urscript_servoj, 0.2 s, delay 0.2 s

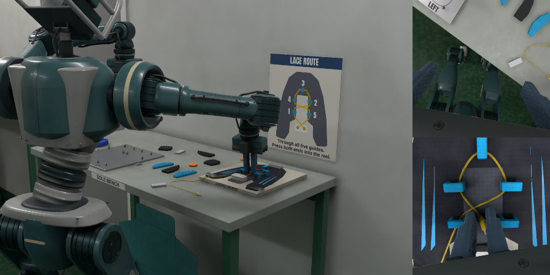R joints 71 68 -84 95 -102 75 -141, 468 -399 34, 9 -3 -100, -20 -98 1, 13. L joints 112 17 -84 104 -67 96 -91, 352 5 288, 0 0 -100, 0 -100 0, 110. Torso joints 415. Base. Camera -1119 -823 544, 91 34 -23, 35 -94 0
servoj([1.2475, 1.1913, -1.4669, 1.6562, -1.7769, 1.3143, -2.4537]) # right
rq_move(225) # right
servoj([1.9530, 0.3012, -1.4683, 1.8137, -1.1622, 1.6841, -1.5859]) # left
rq_move(0) # left
set_torso([0.415])
set_base([0.000, 0.000, 0.0000])

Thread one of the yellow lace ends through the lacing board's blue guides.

servoj([1.2370, 1.1909, -1.4653, 1.6594, -1.7901, 1.3061, -2.3632]) # right
servoj([1.9525, 0.3007, -1.4687, 1.8125, -1.1625, 1.6841, -1.5866]) # left
set_base([0.000, 0.000, -0.0002])
